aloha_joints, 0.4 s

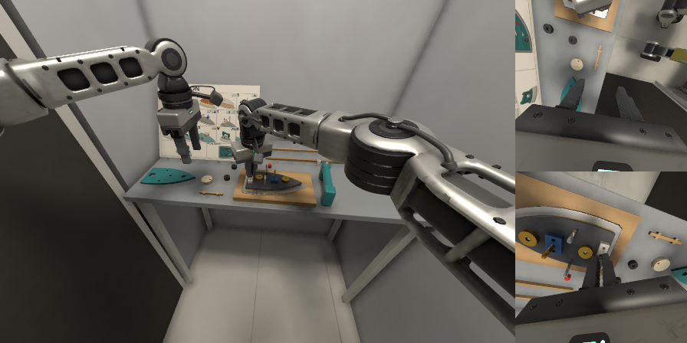R joints 92 -11 -100 37 -82 78 -161, 571 70 59, 12 7 -99, -49 87 0, 7. L joints 106 40 -95 84 102 -97 -47, 500 217 172, 0 0 -100, -100 0 0, 58. Torso joints 325. Base. Camera 126 8 411, 79 7 -61, 9 -100 0
[1.847, 0.704, -1.652, 1.462, 1.773, -1.692, -0.814, 0.52, 1.608, -0.200, -1.754, 0.642, -1.439, 1.354, -2.812, 0.06, 0.325, 0.000, 0.000, 0.000]

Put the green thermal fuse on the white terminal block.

[1.847, 0.704, -1.652, 1.463, 1.773, -1.692, -0.813, 0.52, 1.607, -0.199, -1.755, 0.645, -1.440, 1.352, -2.810, 0.31, 0.325, 0.000, 0.000, 0.000]
